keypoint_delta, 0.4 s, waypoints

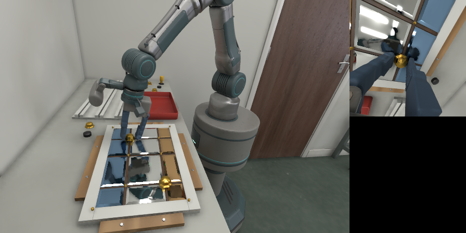R -142 369 522, -19 98 -4, -95 -20 -22, 33. Base. Camera 405, 4 48 88, 100 -8 0

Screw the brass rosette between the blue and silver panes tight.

R496500506497500503551500433 B500500500
